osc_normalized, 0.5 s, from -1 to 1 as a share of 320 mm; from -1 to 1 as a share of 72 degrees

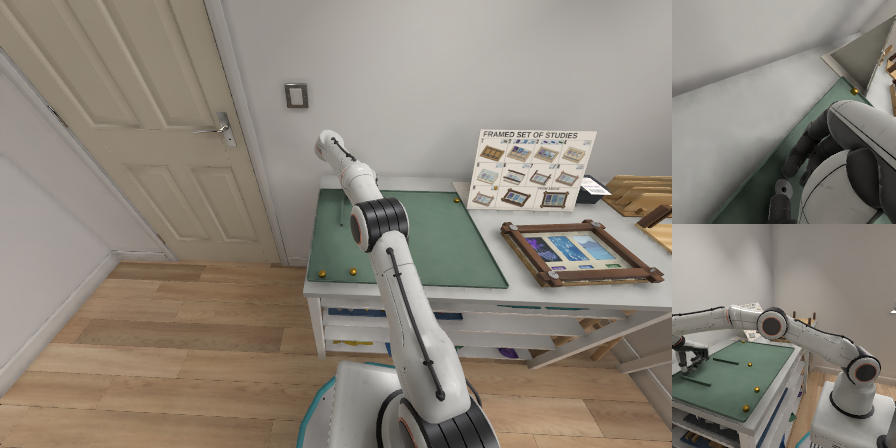R 796 179 2, 0 -1 -100, 36 -93 1, 10, tips 24 44 155, 25 88 156, 9 62 105, -14 57 94, -30 55 84. Base. Camera 23 169 609, 70 10 -71, 15 -99 0

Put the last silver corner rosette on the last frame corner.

[0.000, 0.000, 0.000, 0.000, 0.000, 0.000, 0.94, 0.000, 0.005, -0.001, 0.003, -0.009, -0.003, 0.000, 0.000, 0.000, 0.000, 0.000, -0.004, 0.000, 0.000, 0.000, 0.000, 0.000, 0.000]
